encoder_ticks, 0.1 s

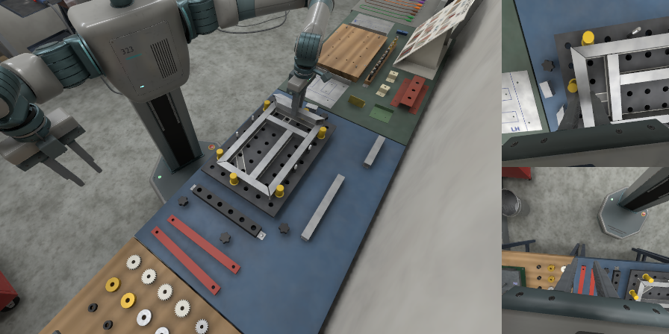R joints 107 63 -77 128 -66 106 -124, 425 -314 257, 0 0 -100, -24 97 0, 38. L joints 102 71 -102 126 92 -87 -108, 464 382 86, 0 0 -100, 31 -95 0, 25. Torso joints 670. Base. Camera 913 -157 755, -44 30 -85, 60 80 -2
3268,2761,1167,3505,1298,3255,635,38,3205,2858,885,3479,3096,1060,819,25,670,0,0,2048

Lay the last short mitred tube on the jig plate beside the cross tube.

3268,2761,1167,3505,1298,3255,635,38,3200,2858,878,3479,3088,1069,819,13,670,0,0,2048
